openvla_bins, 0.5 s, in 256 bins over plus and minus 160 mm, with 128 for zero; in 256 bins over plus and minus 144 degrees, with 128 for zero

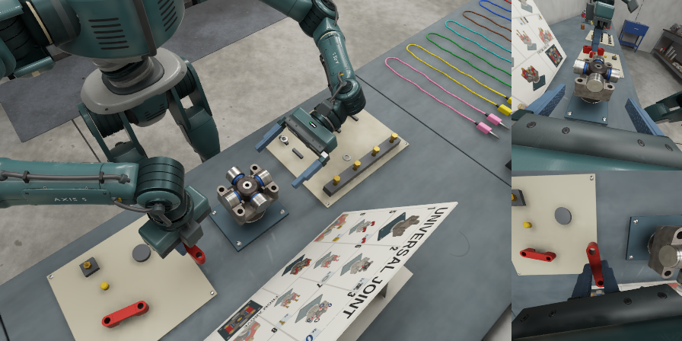R -129 136 634, 0 56 83, 64 -63 43, 18. L 48 -14 729, -73 69 -2, -62 -65 44, 110. Base. Camera 716, 1 -55 -83

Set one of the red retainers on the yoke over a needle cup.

180 57 115 128 131 133 25 172 84 161 144 146 117 255 128 128 128
